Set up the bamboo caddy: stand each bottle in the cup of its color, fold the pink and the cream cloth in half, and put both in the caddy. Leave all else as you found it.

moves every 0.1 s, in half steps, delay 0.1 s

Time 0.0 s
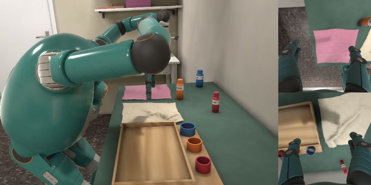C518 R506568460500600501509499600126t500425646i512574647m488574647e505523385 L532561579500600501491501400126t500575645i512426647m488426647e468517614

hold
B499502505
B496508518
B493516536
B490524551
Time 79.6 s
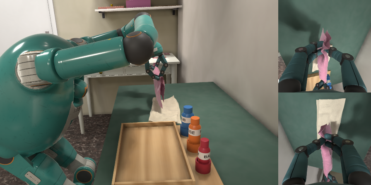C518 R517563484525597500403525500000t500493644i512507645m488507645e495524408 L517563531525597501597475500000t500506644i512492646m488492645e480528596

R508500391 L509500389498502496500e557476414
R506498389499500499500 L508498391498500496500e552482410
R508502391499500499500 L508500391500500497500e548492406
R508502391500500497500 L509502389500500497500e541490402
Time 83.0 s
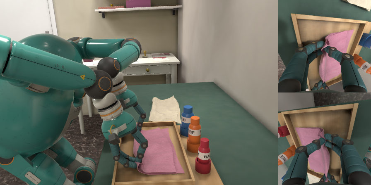C518 R493594384535594500406535500000t500493644i512507645m488507645e412507353 L493595432535594500594465500000t500507644i512492646m488492646e489534505

Rt500484502i500515502m500515501 Lt500517501i500486501m500485501
Rt500489501i500511501
hold
Lm500498500
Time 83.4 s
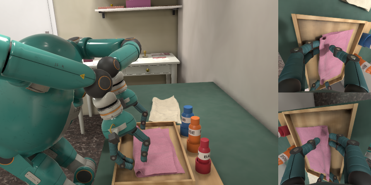C518 R493594384535594500406535500027t500477646i512522647m488521647e412507353 L493595432535594500594465500028t500523645i512478647m488478647e489534504

hold
R500498500 L501496501
R497482503 L499480504
R498464511500500503500 L496462513500500503500
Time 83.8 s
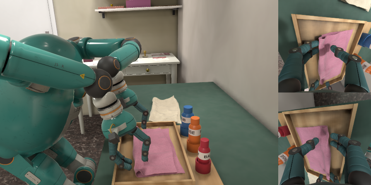C518 R493592385535594500406535500030t500476646i512523647m488523647e411507353 L493593432535594500594465500030t500524645i512477647m488477647e489533505

R503454535502502507500 L499450537500502506500
R510456560501502511500 L507450561500504508500
R515472579499504513500 L518468581501504511500
R518486590501504511500 L524486595501502514500
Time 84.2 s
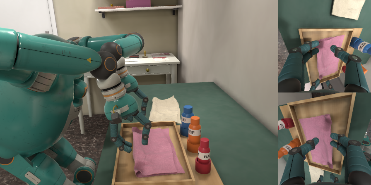C518 R494583396529596500404529502030t500476646i512523647m488523647e420511351 L494583444530595499595470498030t500524645i512477647m488477647e494529517

R522496595501502511500 L526494599502502513500
R524500595501502511500 L527498598502504513500
R524500598501504511500e634556528 L527500601502504513500
R523500597501504511500e627542545 L527500601501502511500
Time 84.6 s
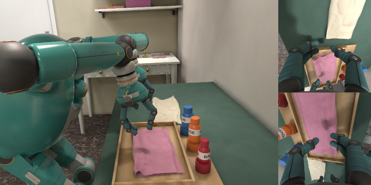C518 R499583417520598500402520504030t500476646i512523647m488523647e447523353 L500583466520598499598480495030t500524645i512477647m488477647e499531540

R522500598501504511500 L527500601501502511500
R520502597501504511500 L527500598501504511500
R520502597501502511500 L527500598502504513500
R520500597501502511500 L527500598502502513500e478498593
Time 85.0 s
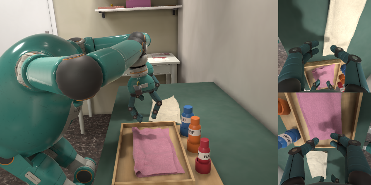C518 R504583441510599499401510507030t500476646i512523647m488523647e472531368 L506583490510599499599490492030t500524645i512477647m488477647e497533562

R520500597502504510500 L527500601501502511500
R519502595502504510500e566510585 L527502598502504510500
R515504587502502510500e553504581 L524504587502504510500
R515506576500502508500 L522510577502502510500
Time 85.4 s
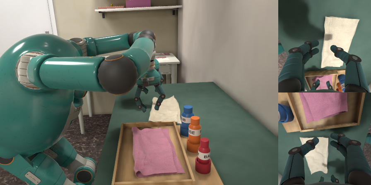C518 R507583461502600500400502509030t500476646i512523647m488523647e487534386 L512583511502600499599498490030t500524645i512477647m488477647e490533581

R509514549500502506500 L514518553
R506518527 L508522527500500503500
R502512510501500501500 L502514507
hold
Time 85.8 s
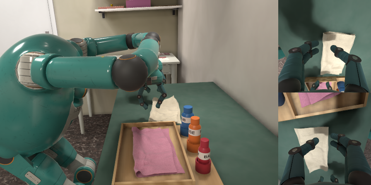C518 R508586467500600500401500510030t500476646i512523647m488523647e491536394 L513587516500600500599500490030t500524645i512477647m488477647e487535586

hold
L500502500
hold
hold
hold
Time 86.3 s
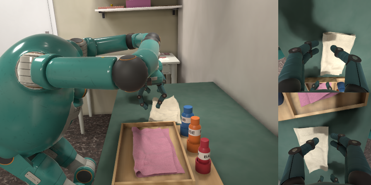C518 R508586467500600500401500510030t500476646i512523647m488523647e491536394 L513587516500600500600500490030t500524645i512477647m488477647e487535586

R499512501 L500510500500502500500
R497530506500502497500 L503530500500504497500
R498548509500504494500 L504548501500504494500
R496558510498506493500 L504558501500504494500
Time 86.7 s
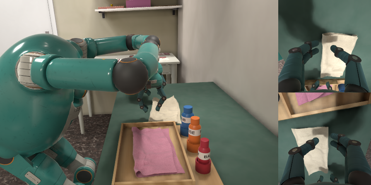C518 R508594468502600500401502512030t500476646i512523647m488523647e492539394 L514595516503600500599497488030t500524645i512477647m488477647e487538587

R496556507500504494500 L503556500498504496500
R497544503 L501546501500502497500
R500530500 L501530501
R500516500 L500516500
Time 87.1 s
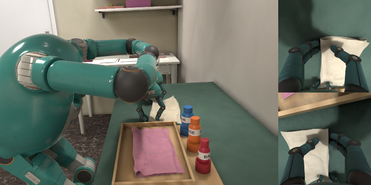C518 R507600469504600500401504513029t500476646i512522646m488522646e492544395 L514601516504600500599496486030t500524645i512478646m488478646e487542587

R503512500 L503512500
R503508500m500502501 L503508500i500498501
R503506500m500503501 L503506500m500498501
R503504500i500502501 L503504500
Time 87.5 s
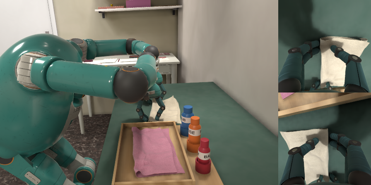C518 R507600469504600500401504513029t500476646i512522646m488522646e492544395 L514602516504600500599496486030t500524645i512478646m488478646e487542587

Rm500503501 Li500498501
hold
Li500498501
Rm500503502 L500504500
Lm500499501
R503504500t500509500i500493501m500493501 L503504500t500492501i500507501m500507501
R506504500t500512500i500489500m500489500 L506504500t500489500i500511500m500511500
R508504500t500506500i500494500m500495500 L510504498t500491500i500509500m500509500
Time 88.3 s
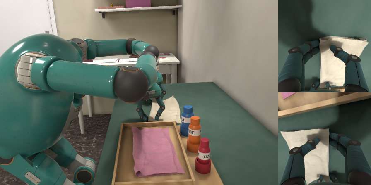C518 R507600469504600500401504513020t500482646i512519647m488521647e492544395 L514601516504600500599496486021t500519646i512480647m488480647e487542587

R513504498t500505498i500495498m500492498 L513504498t500495498i500506498m500506498
R513502498t500510496i500491497m500488497 L511502497t500490496i500510497m500509497
R511502499t500515493i500488495m500485495 L510502498t500486494i500513496m500512496
R507500501t500512495i500490497 L507502498
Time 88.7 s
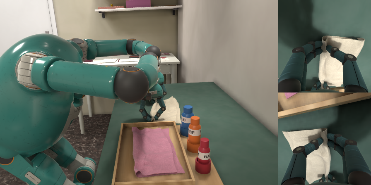C518 R509601469504600500401504513000t500493642i512509644m488510645e492544395 L516602516504600500599496486000t500507642i512491645m488491645e488543586

R504500501t500508497i500493498m500492497 Lt500492497i500508498
R503502500t500506498 Lt500494498i500506498m500506498
Rm500494498 Lt500496499i500505499m500505499
Rt500505498i500495498m500494498 Lt500497499i500504499m500504499
Rt500504499i500496499m500495499 Lt500498500i500503499m500503499
Rt500503499i500497499m500496499 Lt500500501i500502500m500502500
Rt500501500i500498500 L501502499i500501500m500501500
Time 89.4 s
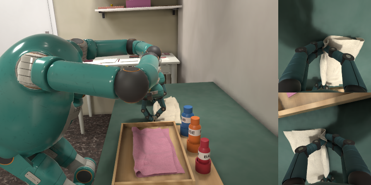C518 R510601469504600500401504513000t500494642i512508645m488508645e492544395 L516602516504600499599496486000t500506643i512492645m488492645e488543586

R500500500m500497499 L501500499m500502500
Li500502499
R501498501t500501500 L501500499t500499500
L501498499
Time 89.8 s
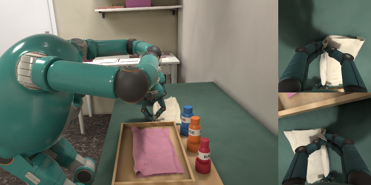C518 R510600469504600500401504513000t500494643i512508645m488508645e492544395 L516601515504600500599496486000t500506643i512492646m488492646e488543586

R501498501
R501492501t500501500m500498500 L500492500i500503499m500503499
R501480501 L501480499
R501470501 L501468499
